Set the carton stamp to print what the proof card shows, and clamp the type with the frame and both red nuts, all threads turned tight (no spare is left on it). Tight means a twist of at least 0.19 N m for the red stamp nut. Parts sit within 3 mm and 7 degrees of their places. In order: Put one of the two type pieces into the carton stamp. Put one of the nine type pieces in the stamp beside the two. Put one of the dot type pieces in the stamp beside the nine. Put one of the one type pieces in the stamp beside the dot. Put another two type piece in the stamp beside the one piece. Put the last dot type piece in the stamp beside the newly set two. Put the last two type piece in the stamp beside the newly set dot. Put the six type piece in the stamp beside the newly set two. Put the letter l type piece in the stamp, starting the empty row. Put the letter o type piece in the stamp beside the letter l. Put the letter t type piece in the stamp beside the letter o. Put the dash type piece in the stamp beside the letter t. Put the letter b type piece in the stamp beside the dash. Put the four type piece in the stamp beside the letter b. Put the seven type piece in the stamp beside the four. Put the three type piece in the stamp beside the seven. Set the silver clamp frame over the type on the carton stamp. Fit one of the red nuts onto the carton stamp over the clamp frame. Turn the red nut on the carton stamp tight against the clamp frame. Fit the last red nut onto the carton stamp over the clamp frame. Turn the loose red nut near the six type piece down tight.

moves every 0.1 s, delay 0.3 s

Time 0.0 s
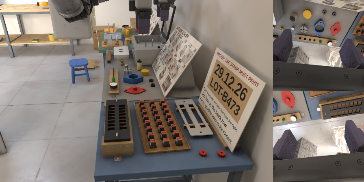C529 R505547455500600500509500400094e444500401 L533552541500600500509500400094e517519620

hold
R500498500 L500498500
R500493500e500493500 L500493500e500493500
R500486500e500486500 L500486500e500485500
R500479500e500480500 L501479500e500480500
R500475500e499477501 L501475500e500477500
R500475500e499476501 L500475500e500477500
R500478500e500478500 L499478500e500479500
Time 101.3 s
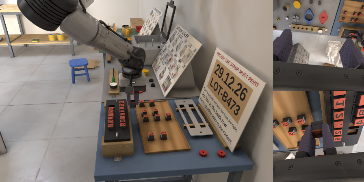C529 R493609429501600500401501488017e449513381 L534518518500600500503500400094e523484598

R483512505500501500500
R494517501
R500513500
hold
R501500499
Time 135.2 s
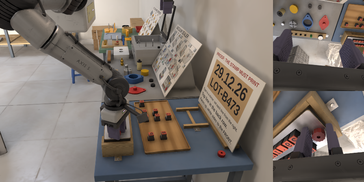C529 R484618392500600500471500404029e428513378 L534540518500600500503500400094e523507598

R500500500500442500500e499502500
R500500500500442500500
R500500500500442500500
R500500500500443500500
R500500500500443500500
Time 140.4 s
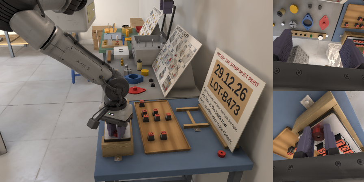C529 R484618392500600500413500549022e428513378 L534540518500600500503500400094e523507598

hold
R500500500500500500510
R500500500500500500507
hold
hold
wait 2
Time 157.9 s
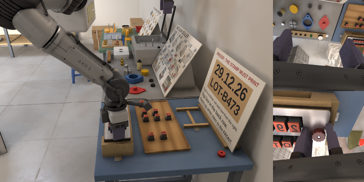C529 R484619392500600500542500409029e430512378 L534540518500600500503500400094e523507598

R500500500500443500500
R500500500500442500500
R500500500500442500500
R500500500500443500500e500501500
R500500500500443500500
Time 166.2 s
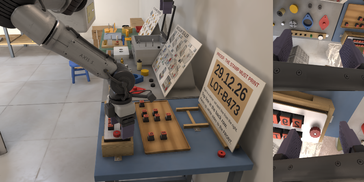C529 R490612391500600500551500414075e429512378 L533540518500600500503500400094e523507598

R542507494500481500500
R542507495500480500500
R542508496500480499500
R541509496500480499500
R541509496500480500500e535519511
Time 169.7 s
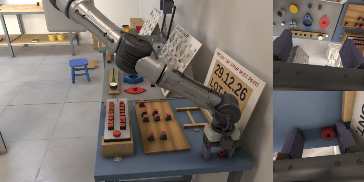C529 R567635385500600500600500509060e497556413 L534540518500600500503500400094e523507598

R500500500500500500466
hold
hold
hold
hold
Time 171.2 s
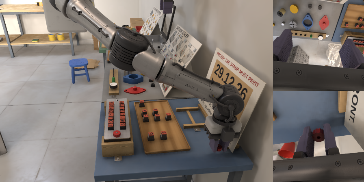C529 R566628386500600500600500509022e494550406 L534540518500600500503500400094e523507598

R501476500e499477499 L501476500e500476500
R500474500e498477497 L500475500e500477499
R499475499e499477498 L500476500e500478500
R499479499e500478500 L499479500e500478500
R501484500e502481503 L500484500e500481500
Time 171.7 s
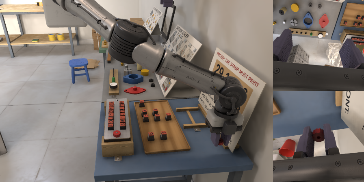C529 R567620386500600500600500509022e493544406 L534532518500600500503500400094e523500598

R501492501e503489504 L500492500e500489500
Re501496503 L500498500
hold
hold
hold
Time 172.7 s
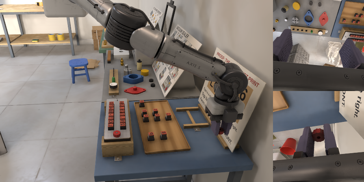C529 R564611388500600499600500509022e492534404 L534524518500600500503500400094e523490598

R467498522501487500500
R467499522501483500500
R467499522500481501500
R468499522500481501500
R468499522500481500500
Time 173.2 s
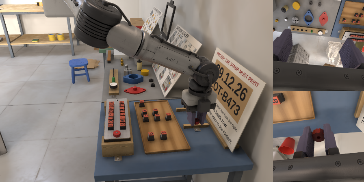C529 R547610399501600500598499521022e475528391 L534524518500600500503500400094e523490598

R468500522501481500500
R468500522501481501500
R469500522500481501500
R469500522500481500500
R468500522501481500500
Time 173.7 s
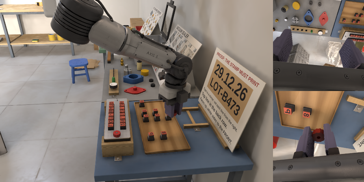C529 R530609410500600500585500553022e464523385 L533524518500600500503500400094e523490598

R468500521501481500500
R469501522500481500500
R469501522500481500500
R469501523500481500500
R469502522500481501500
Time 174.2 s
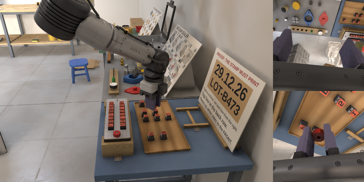C529 R513609422500600500561500579022e457520382 L534524518500600500503500400094e523490598

R469502522500481501500
R469502523500481500500
R469503523500481500500
R469503522500481500500e502502501
R471503522501482501500e502504501
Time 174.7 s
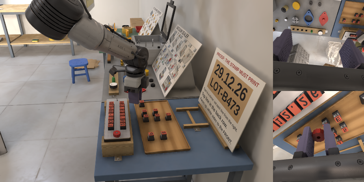C529 R497610434500600500530500595022e453519381 L534524518500600500503500400094e523490598

R473503521501482500500e503506502
R477504518500481500500e503508502
R484503513500478500500
R491502507500466501500
R497501502500453501500
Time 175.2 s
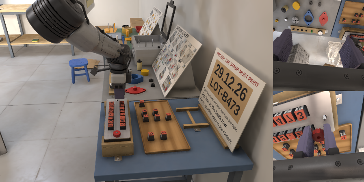C529 R481612445500600500496500600022e453521382 L534524518500600500503500400094e523490598

R500500500500450500500
R501500499500457500500
R500500499500474500500
R500500500500490500500
hold
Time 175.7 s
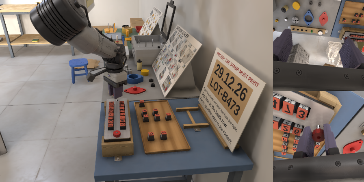C529 R478613448500600500431500573022e454523382 L534524518500600500503500400094e523490598

hold
R501504500
R502508500
R502510501
R501510501
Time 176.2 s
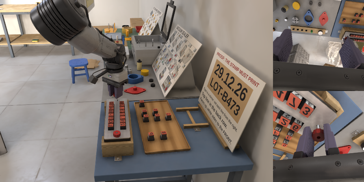C529 R478613448500600500421500561022e455523382 L534524518500600500503500400094e523490598

R500507500
hold
hold
R499500500
R499496500
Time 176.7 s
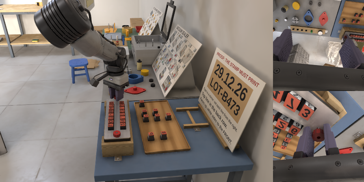C529 R479616448500600500421500561022e456525383 L534524518500600500503500400094e523490598

R500495500
R501498500
R501504501
R501508501
R500506500
hold
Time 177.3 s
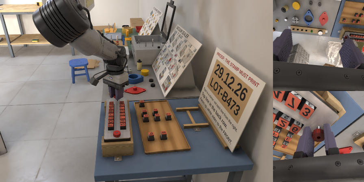C529 R479615448500600500421500561022e456524383 L534524518500600500503500400094e523490598

hold
R500500500
R500496500
R499495499
R499497497
R499504498
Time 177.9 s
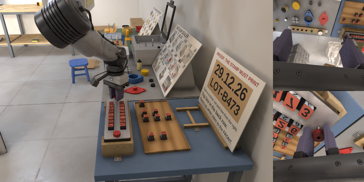C529 R479616448500600500421500561022e456525383 L534524518500600500503500400094e523490598

R499509500
hold
R500502500
hold
hold
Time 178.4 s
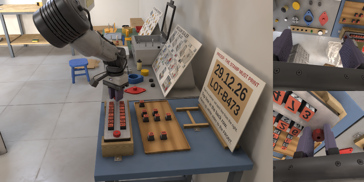C529 R479617447500600500421500561022e456525383 L534524518500600500503500400094e523490598

R500500500500523500500
R500500500500546500500
R500500500500556500500
R500500500500557500500
R500500500500558500500
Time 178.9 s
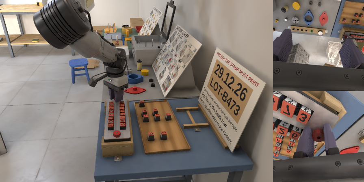C529 R479617447500600500436500577022e456525383 L534524518500600500503500400094e523490598

R500500500500557500500
R500500500499557500500
R501500500499558500500e500501500
R500500499500558500500
R500500499500557500500
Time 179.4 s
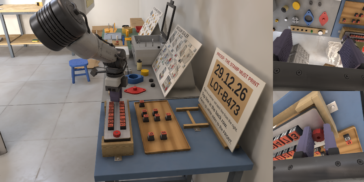C529 R478617448500600500533500594022e453527383 L533524518500600500503500400094e523490598

R500500499499557500500
R500500499499558500500
R500500499499558500500
R500501499500558500500
R500501499500557500500
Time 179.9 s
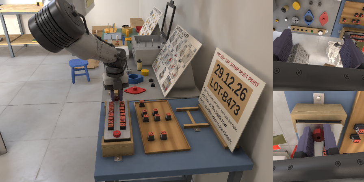C529 R479617448500600500598500518022e452528383 L534524518500600500503500400094e523490598

R499500499500557500500
R500500499499557500500
R500500499500558500500e498501500
R499500500500557500500
R500500500500557500500
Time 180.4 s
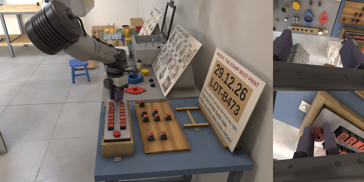C529 R479617448500600500565500424022e450529383 L534524518500600500503500400094e523490598

R499500500500557500500
R500500500500558500500
R500500501500558500500
R500500501500557500500
R500500501500557499500e498501500
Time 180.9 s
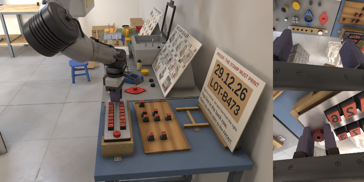C529 R479617447500600500467500406022e448530383 L534524518500600500503500400094e523490598

R500500501500554499500
R501500501500534500500
R500500502500513500500
hold
hold
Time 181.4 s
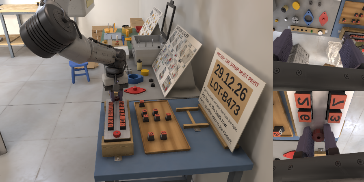C529 R478617447500600500403500476022e446531383 L534524518500600500503500400094e523490598

R500500501501500500510
R500500501501500500507
hold
hold
hold
hold
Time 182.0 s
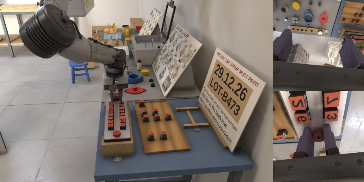C529 R478617447500600500402500481022e446531383 L534524518500600500503500400094e523490598

R500500500500496500500
R501500500500477500500
R501500500500456500500
R500500500500445500500
R500500500500443500500
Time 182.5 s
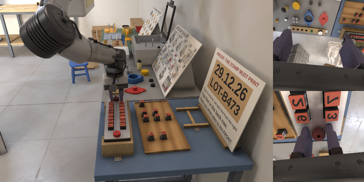C529 R478617447500600500402500479029e446531383 L534524518500600500503500400094e523490598

R500500500500442500500
R500500499500442500500
R500500499500443500500
R500500500500443500500e506497500
R500500500500442500500
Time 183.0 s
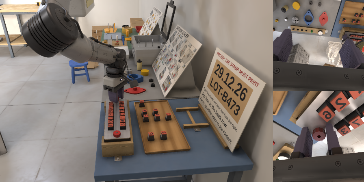C529 R479617448500600500458500409029e448531383 L534524518500600500503500400094e523490598

R500500500500442500500
R499500500500443500500
R500500500500443500500
R500500500500443500500
R501500500500442500500
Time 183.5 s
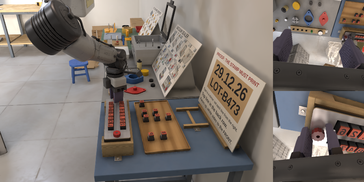C529 R479617447500600500558500418029e450529383 L534524518500600500503500400094e523490598

R500500500500442500500
R500500500500443500500e506496500
R500500500500443500500
R500500500500443500500
R499500500500442500500
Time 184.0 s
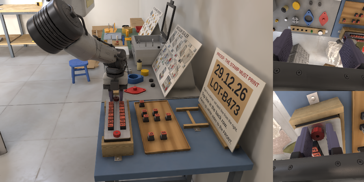C529 R479617447500600500600500509029e451528383 L534524518500600500503500400094e523490598

R499500500500442500500
R501500500500442500500
R501500500500443500500
R500500500500443500500
R499500500500443501500
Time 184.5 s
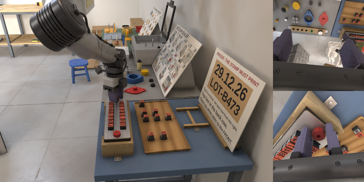C529 R478617447500600500542500591029e453527383 L533524518500600500503500400094e523490598

R500500500500442501500
R501500500500446500500e507496501
R500500500501466500500
R500500500500487500500
R499500500500498500500
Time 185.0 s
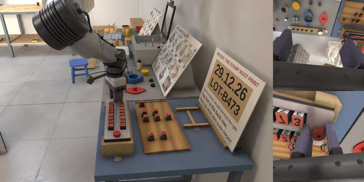C529 R479617447500600500443500582029e455526383 L533524518500600500503500400094e523490598

hold
R500500500500500500471
hold
hold
hold
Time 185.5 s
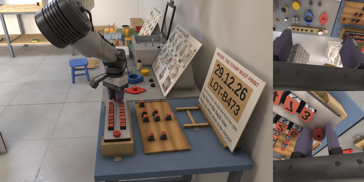C529 R478617448500600500421500561029e456525383 L534524518500600500503500400094e523490598

hold
hold
R500500500500504500500
R500500500500524500500
R500500500500545500500
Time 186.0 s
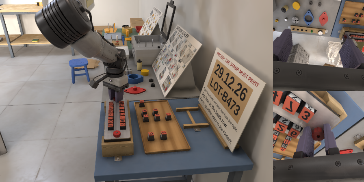C529 R478617448500600500421500561022e457525383 L534524518500600500503500400094e523490598

R500500500500555500500
R500500500500557500500
R500500500500557500500
R500500500500558500500
R500500500500558500500
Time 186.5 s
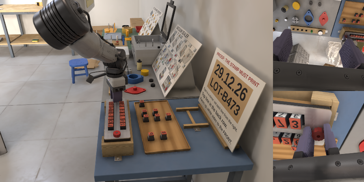C529 R478617447500600500472500596022e455526383 L534524518500600500503500400094e523490598

R500500500500558500500
R500500500500557500500
R500500500499557500500
R500500500499557500500
R500500500500557500500
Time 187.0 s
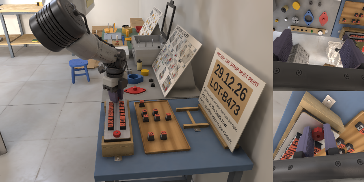C529 R478617447500600500569500572022e453527383 L534524518500600500503500400094e523490598

R500500500500558500500e498501500
R500500500500558500500
R501500500500557500500
R501500500499557500500
R501500500500558500500
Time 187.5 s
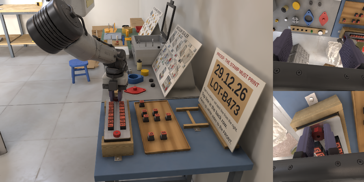C529 R478617447500600500597500476022e451528383 L534524518500600500503500400094e523490598

R500500500500558500500
R500500500499558500500
R500500500500557500500e499501500
R500500500500558500500
R500500500499558500500
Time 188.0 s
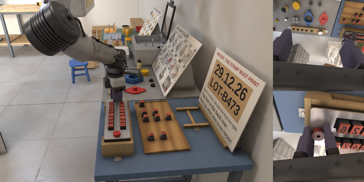C529 R479617447500600500528500404022e449530383 L534524518500600500503500400094e523490598

R500500500500558500500
R500500500500557500500
R500500500499557500500
R500500500500554500500
R500500500500534500500
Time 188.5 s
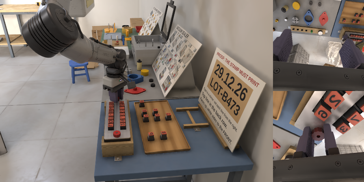C529 R479618448500600500431500428022e448531383 L534524518500600500503500400094e523490598

R500500500500513500500
hold
hold
R500500500500500500510
R500500500500500500507
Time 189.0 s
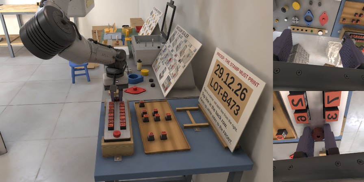C529 R479618448500600500402500481022e446532383 L534524518500600500503500400094e523490598

hold
hold
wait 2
R500500500500496500500
R500500500500477500500
R500500499500456500500
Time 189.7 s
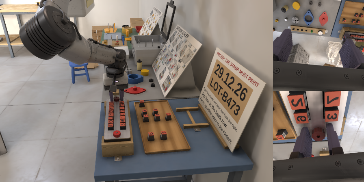C529 R479618448500600500402500481029e446532383 L534524518500600500503500400094e523490598

R500500499500445500500e507495500
R500500500500443500500
R500499500500442500500
R499500500500443501500
R499500500500442501500
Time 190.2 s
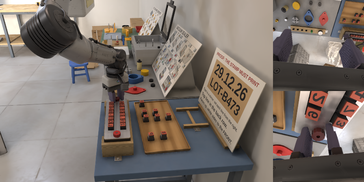C529 R478618447500600500425500434029e447531383 L533524518500600500503500400094e523490598

R500500500500442500500
R501500500500443500500
R500500500500443500500
R500500500500443500500
R500500500500442500500
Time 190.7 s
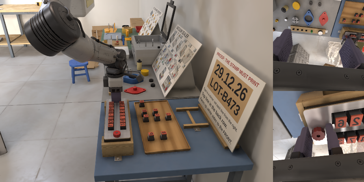C529 R479617447500600500520500402029e449530383 L534524518500600500503500400094e523490598

R500500500500442500500
R500500500500443500500e506496500
R500500500500443500500
R501500500500443500500
R500500500500442501500
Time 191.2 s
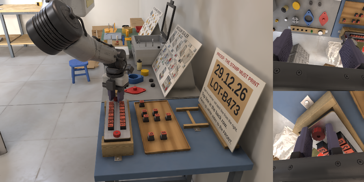C529 R479618447500600500595500468029e451529383 L534524518500600500503500400094e523490598

R500500500500442501500
R500500500500442500500
R500500500501443500500
R499500500500443500500
R500500500500443500500
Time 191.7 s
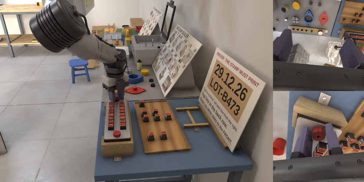C529 R479618447500600500575501566029e453528383 L534524518500600500503500400094e523490598

R500500500500442500500
R500500500500442500500e507495500
R500500500500443500500
R501499500500447500500
R500500500500466501500
